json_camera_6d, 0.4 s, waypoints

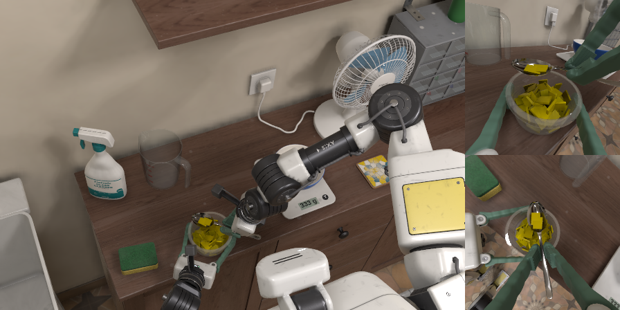R -11 186 1440, -34 34 87, 29 -85 44, 6. L -60 217 1492, 25 -54 80, 96 27 -12, 107. Camera 1349, 7 -60 -80
{"right": {"position": [-0.011, 0.186, 1.440], "rotation": [-0.894, -0.404, -0.194, 0.287, -0.849, 0.444], "gripper": 0.006}, "left": {"position": [-0.060, 0.217, 1.492], "rotation": [0.151, -0.798, -0.584, 0.957, 0.266, -0.115], "gripper": 0.107}}

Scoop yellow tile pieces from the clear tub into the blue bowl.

{"right": {"position": [-0.011, 0.187, 1.441], "rotation": [-0.893, -0.405, -0.195, 0.288, -0.849, 0.443], "gripper": 0.000}, "left": {"position": [-0.059, 0.218, 1.492], "rotation": [0.152, -0.798, -0.583, 0.957, 0.267, -0.116], "gripper": 0.124}}
